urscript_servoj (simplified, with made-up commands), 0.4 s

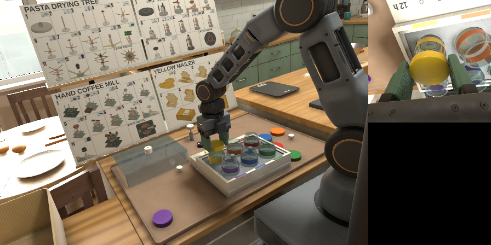R joints -19 18 116 1 46 18, 437 130 122, 0 1 -100, 1 -100 -1, 56. Torso joints 506. Base. Camera -220 528 552, 83 -38 -41, -46 -88 -13
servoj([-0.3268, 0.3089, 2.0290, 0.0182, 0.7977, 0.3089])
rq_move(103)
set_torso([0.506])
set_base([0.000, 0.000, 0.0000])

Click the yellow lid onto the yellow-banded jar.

servoj([-0.3262, 0.3145, 2.0304, 0.0169, 0.7897, 0.3095])
rq_move(130)
set_base([0.000, 0.000, -0.0001])
